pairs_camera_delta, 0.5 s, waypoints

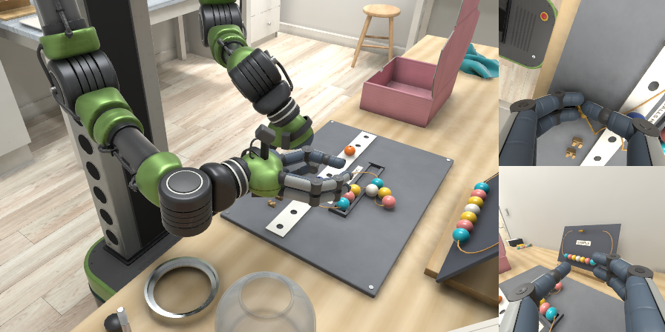R 136 10 622, 100 1 -1, -1 59 -81, 30, tips 0 -24 146, 12 23 147, -12 23 147. L 80 28 852, 1 81 59, 95 17 -25, 0, tips 0 8 129, 12 -6 130, -12 -10 131. Base. Camera 523, 0 -81 -59

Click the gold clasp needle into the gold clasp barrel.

R: position x=+0 y=-1 z=-1 rotation rx=+0.3 ry=+0.0 rz=+0.0 grip=-1 thumb thumb_x=+0 thumb_y=+0 thumb_z=+0 index index_x=+0 index_y=+0 index_z=+0 middle middle_x=+0 middle_y=+0 middle_z=+0 | L: position x=+1 y=-1 z=-1 rotation rx=+0.2 ry=+5.2 rz=+3.8 thumb thumb_x=+0 thumb_y=-2 thumb_z=-1 index index_x=+0 index_y=+0 index_z=+0 middle middle_x=+0 middle_y=+3 middle_z=-2 | base forward=+0 left=+0 turn_left=+0.0
